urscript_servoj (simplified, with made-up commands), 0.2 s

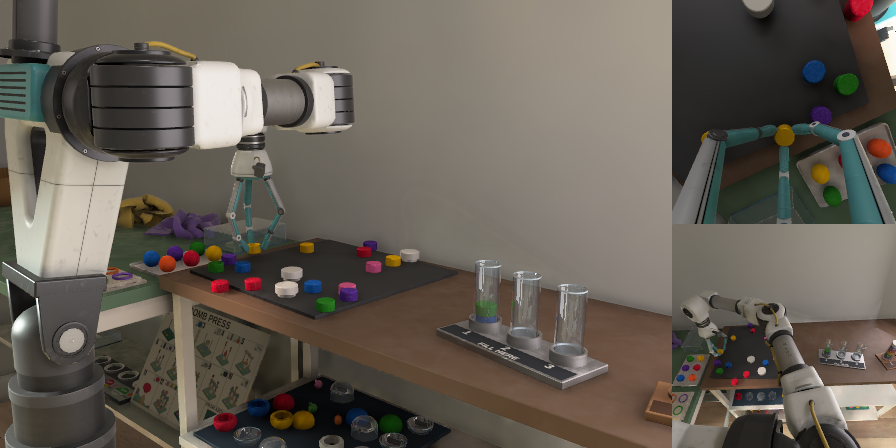R joints 96 -15 -94 54 -89 86 121, 519 273 36, 1 0 -100, -60 80 0, 27, tips 0 -19 199, 17 10 199, -17 10 199. Torso joints 268. Base. Camera -293 -916 388, 64 73 -21, 75 -66 0
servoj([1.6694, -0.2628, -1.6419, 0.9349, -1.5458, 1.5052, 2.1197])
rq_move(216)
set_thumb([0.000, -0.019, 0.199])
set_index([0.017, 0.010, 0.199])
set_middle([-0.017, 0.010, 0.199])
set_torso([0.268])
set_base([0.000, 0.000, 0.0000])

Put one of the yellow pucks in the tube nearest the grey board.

servoj([1.7043, -0.1212, -1.6227, 1.1104, -1.5270, 1.5329, 2.1530])
rq_move(238)
set_thumb([0.000, -0.014, 0.198])
set_index([0.011, 0.007, 0.197])
set_middle([-0.011, 0.007, 0.197])
set_base([0.000, 0.000, 0.0003])
